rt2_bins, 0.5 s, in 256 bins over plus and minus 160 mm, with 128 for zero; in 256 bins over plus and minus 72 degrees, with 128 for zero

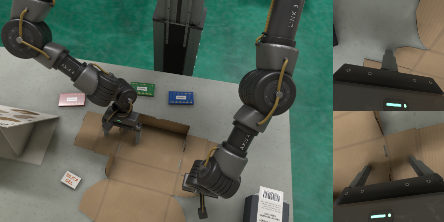R 429 -101 17, 38 -1 -92, -3 -100 0, 110. L 557 216 21, 1 13 -99, -3 -99 -13, 0. Base. Camera 721 104 943, -42 -7 -90, -22 98 3

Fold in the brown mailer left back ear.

0 128 128 128 128 128 128 0 129 121 123 128 128 128 255 128 128 128
